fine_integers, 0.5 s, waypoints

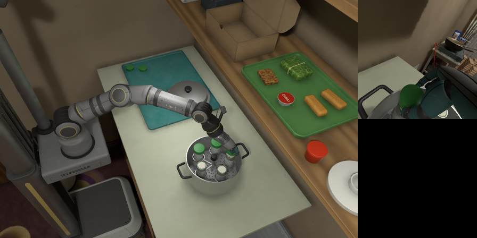R 638 -335 978, 37 7 -93, 17 -99 -1, 27, tips 12 12 104, 13 66 106, 5 38 53. Base. Camera 192 -879 1952, 24 60 -76, 93 -38 -1
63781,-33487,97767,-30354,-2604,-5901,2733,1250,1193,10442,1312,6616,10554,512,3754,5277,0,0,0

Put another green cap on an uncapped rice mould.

63839,-33732,96827,-30374,-2621,-5971,1221,1550,2693,10242,1435,5132,10340,511,3705,5341,-11,-2,2
